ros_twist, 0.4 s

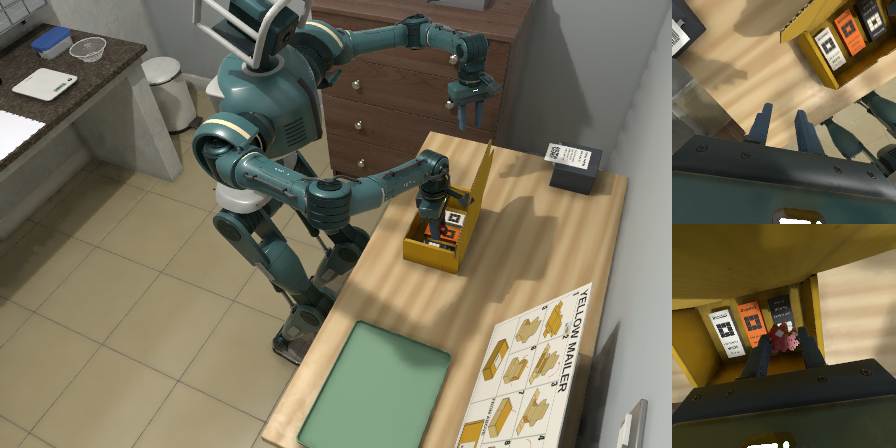R 500 -49 98, 13 0 -99, 3 -100 1, 38. L 486 240 210, 11 -13 -98, -75 -66 0, 33. Base. Camera 727 -926 1153, -34 57 -75, 90 43 -8

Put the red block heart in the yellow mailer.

right_twist: {linear: {x: -0.002, y: 0.004, z: -0.134}, angular: {x: 0.01, y: 0.00, z: 0.00}}
right_gripper: {position: 0.053}
left_twist: {linear: {x: 0.000, y: 0.000, z: 0.000}, angular: {x: 0.00, y: 0.00, z: 0.00}}
left_gripper: {position: 0.033}
cmd_vel: {linear: {x: 0.000, y: 0.000}, angular: {z: 0.000}}
